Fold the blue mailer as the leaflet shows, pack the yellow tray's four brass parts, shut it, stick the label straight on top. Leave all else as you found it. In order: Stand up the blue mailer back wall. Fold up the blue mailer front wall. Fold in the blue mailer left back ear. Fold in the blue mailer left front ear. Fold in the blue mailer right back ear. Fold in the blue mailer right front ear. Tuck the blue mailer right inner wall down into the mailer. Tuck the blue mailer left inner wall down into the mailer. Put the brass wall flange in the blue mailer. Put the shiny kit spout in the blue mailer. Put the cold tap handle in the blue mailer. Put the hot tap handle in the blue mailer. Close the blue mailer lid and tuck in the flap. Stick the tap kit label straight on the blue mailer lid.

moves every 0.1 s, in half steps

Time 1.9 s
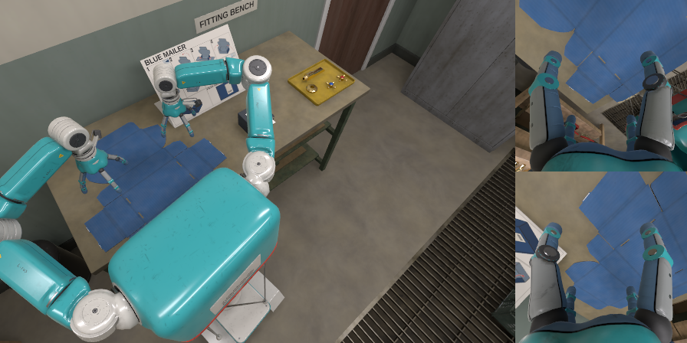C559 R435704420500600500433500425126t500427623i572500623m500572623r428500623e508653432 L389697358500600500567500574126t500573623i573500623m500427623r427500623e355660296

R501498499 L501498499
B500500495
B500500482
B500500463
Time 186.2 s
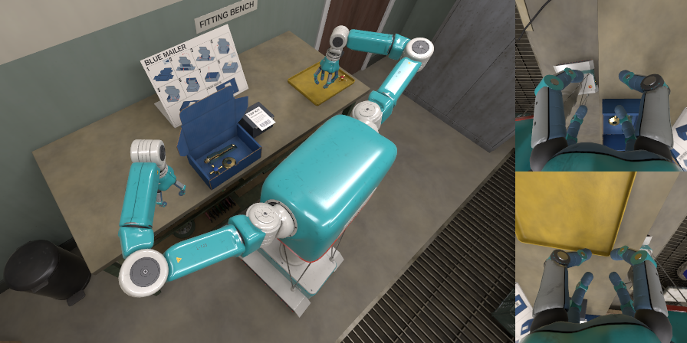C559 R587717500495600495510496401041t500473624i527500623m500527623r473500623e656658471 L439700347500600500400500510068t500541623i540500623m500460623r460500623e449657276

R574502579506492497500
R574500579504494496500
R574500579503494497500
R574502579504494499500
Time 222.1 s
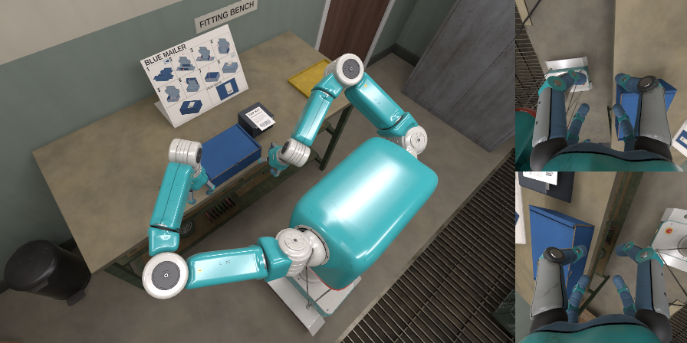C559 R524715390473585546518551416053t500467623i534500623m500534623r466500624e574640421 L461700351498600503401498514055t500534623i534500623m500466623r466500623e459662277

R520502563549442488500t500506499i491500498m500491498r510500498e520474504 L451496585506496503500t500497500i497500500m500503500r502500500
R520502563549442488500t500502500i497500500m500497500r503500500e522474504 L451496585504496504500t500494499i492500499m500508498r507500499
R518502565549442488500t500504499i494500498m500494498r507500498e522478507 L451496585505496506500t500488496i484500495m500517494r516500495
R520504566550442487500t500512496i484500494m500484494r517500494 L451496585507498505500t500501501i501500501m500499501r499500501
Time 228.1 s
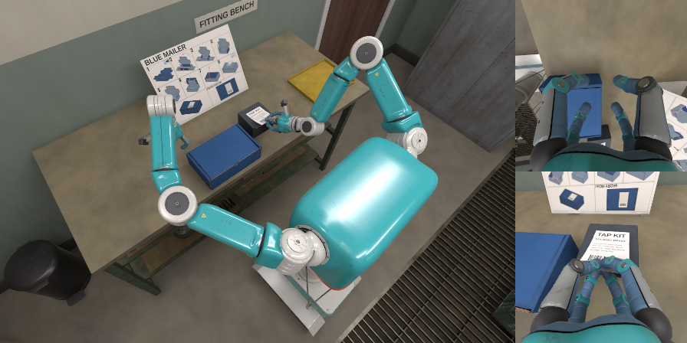C559 R522717441429546553566569529000t500494622i507500622m500506623r493500624e593633437 L436699392491599511401490507050t500532623i531500623m500468623r468500623e459665319

R491458508i487500492r515501491e523472493
R491454511e526472493
R490454512499498501500e527474491
R487452515e527474491
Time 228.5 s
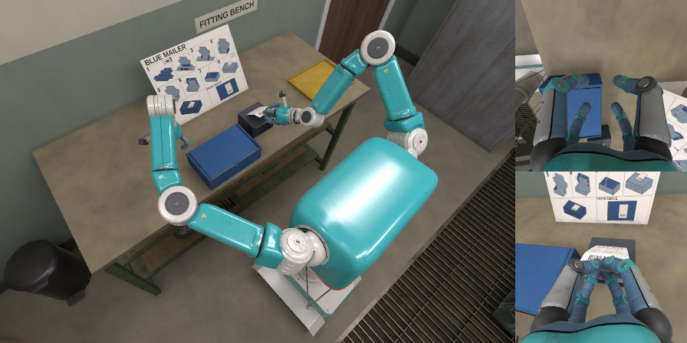C559 R519709443428546552566569529000t500494622i507500622m500506623r493500624e598627435 L436699392491599511401490507050t500532623i531500623m500468623r468500623e459665319

R488450514e530482500
R492452510e531490510
R497468506e519496509
Re507500505
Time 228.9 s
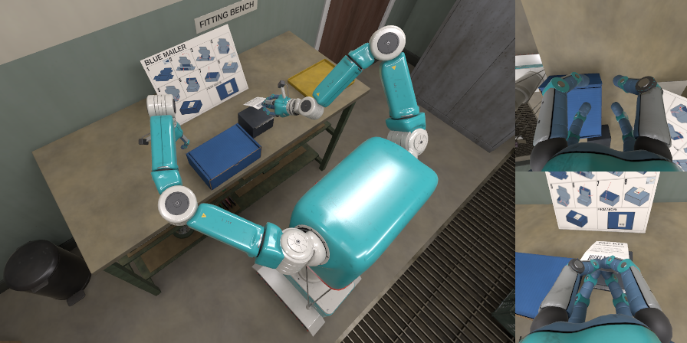C559 R517700446428546552566569529000t500494622i507500622m500506623r493500624e604624436 L436699392491599511401490507050t500532623i531500623m500468623r468500623e460665319

hold
hold
Ri486500491m501488493r514501491
hold
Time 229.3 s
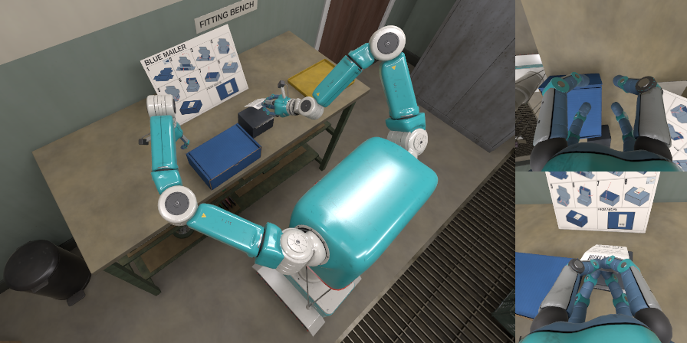C559 R517700445428546552566569529000t500494622i507500622m500506623r493500623e604624436 L436699392491599511401490507050t500532623i531500623m500468623r468500623e459665319

hold
R503498500
hold
hold
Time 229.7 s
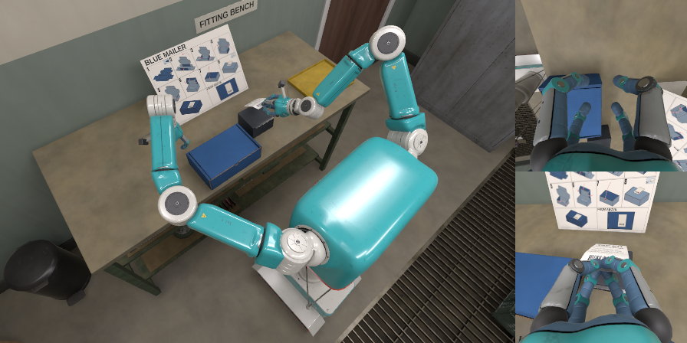C559 R518700446428546552566569529000t500494622i507500622m500506623r493500623e604624436 L436699392491599511401490507050t500532623i531500623m500468623r468500623e459665319

hold
Re502510511
Rt500507496i485501491m501489494r514501492e510528534
Re515542549
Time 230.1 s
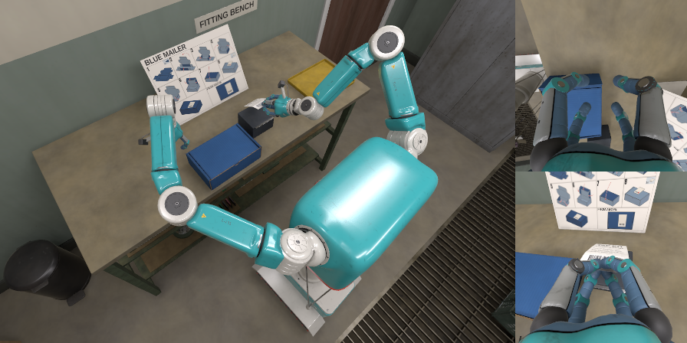C559 R517700446428546552566569529000t500494622i507500622m500506623r493500623e605626440 L436699392491599511401490507050t500532623i531500623m500468623r468500623e459665319

R501498499e516548550
Re515552549
Re515554546
Ri485501490m501489494r514501492e514556542
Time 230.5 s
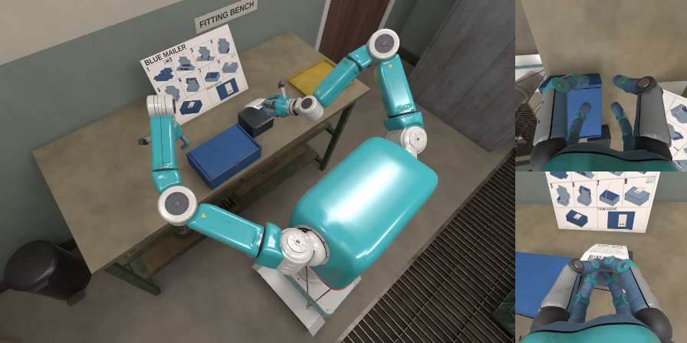C559 R517700445428546552566569529000t500494622i507500622m500506623r493500623e609637450 L436699392491599511401490507050t500532623i531500623m500468623r468500623e459665319

R493496490501500501500i485501490m501489494r514501492e497546527
R476496471i485501490m501489494r514501492e469522501
R459498448i485501490m501489494r514501492e440506479
R447500432i484501490m501489494r514501492
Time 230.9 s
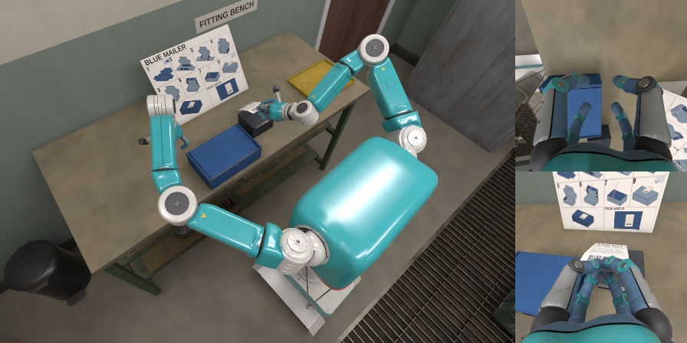C559 R511701438428546552566570529000t500494622i507500622m500506623r493500623e603643451 L436699392491599511401490507050t500532623i531500623m500468623r468500623e459665319

R440500425i484501490m501489494r514501492
R437500422i484501489m501489494r514501492
R437500422i484501489m501489494r514502492
R437500422i484501489m501489494r514502492
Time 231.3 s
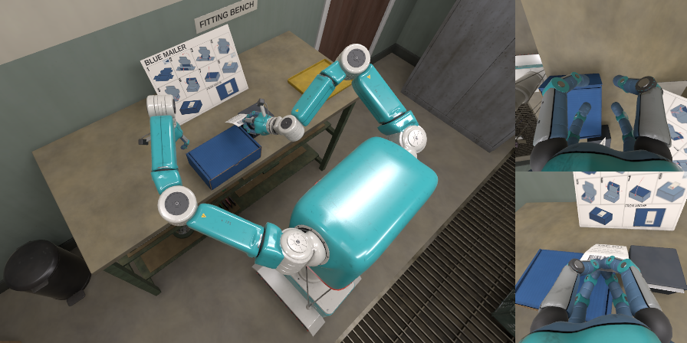C559 R498701421428546553566570529000t500494622i507500622m500507623r493500623e586644440 L436699392491599511401490507050t500532623i531500623m500468623r468500623e459665319

R437500422i484501489m501489494r514502492
R437500422i484501489m501489494r514502492
R442498431i484501489m501489494r514502492
R453498443i484501489m501489494r514502492
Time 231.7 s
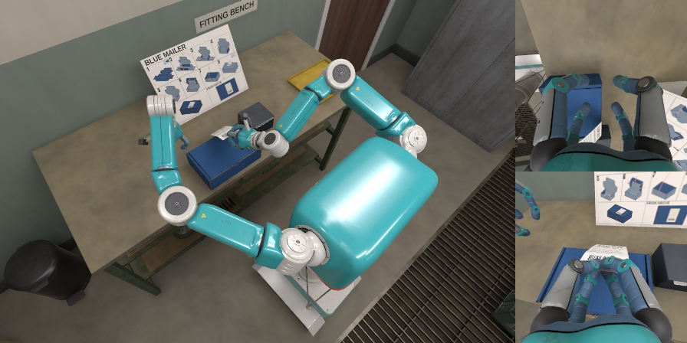C559 R484702406428546553566570529000t500494622i507500622m500507623r493500623e572648426 L436699392491599511401490507050t500532623i531500623m500468623r468500623e459665319

R468498459i484501489m501489494r514502492
R485498478i484501489m501489494r514502492
Ri484501489m501489494r514502492
Ri484501489m501490494r514502492
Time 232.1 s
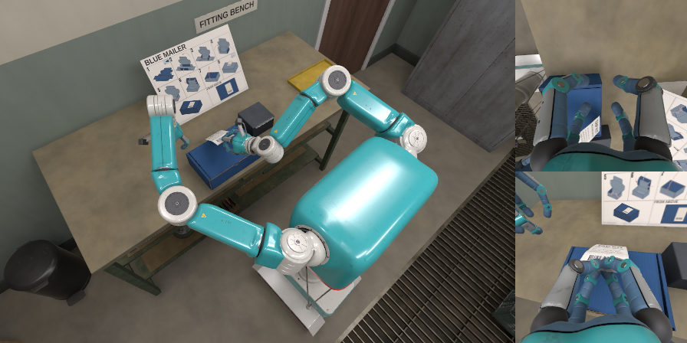C559 R481702402428546553566570529000t500494622i507500622m500507623r493500623e568650421 L436699392491599511401490507050t500532623i531500623m500468623r468500623e459665319

Ri484501489r514502492
R501496499501500499500i484501489r514502492
R501498499i488500493m500488493r514502492 L503498500
R503510497r514502492 L518502516
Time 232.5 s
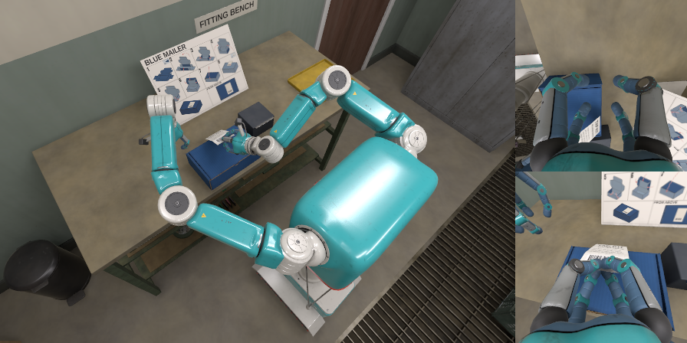C559 R481702402428546553566569529000t500494622i507500622m500507623r493500623e568650421 L436699393491599511401490507050t500532623i531500623m500468623r468500623e459665319

R506524497r514502492 L538508536
R507530496r514502491 L557514556
R507528493499498499500r514502492 L570518568
R509522489497498497500r514502492 L576522574
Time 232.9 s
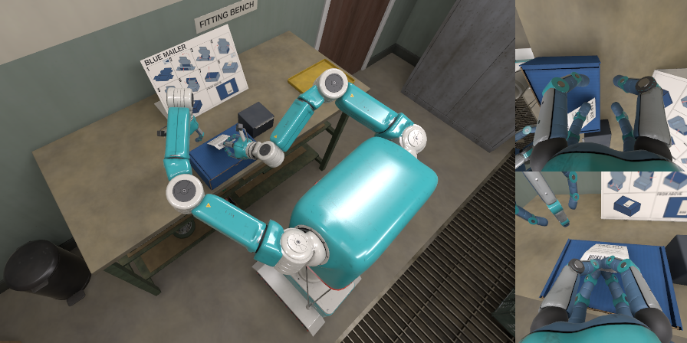C559 R483709401428547552566569530000t500494622i507500622m500507623r493500623e567653421 L449703406491599511401490508050t500532623i531500623m500468623r468500623e463667328

R509516489496500498500r514502492e497516506 L574524573
R509516489494500497500r514502492e497524511 L564528558
R508518490492500494500r514502492e498524513 L549532542
R506516492490500492500r514502492e498520510 L538536527
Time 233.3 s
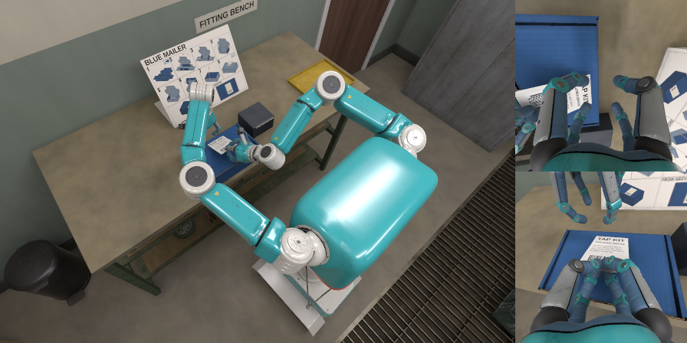C559 R484713399430551550568568527000t500494622i507500622m500507623r493500623e566657422 L460709417491599511401490508050t500532623i531500623m500468623r468500623e469669340

R506516492490500492500r514502492 L533538519
R507514493489500491500r514502492 L529536517
R506514495489500491500r514502492 L525532515
R503508497495500494500r514502492 L515526508
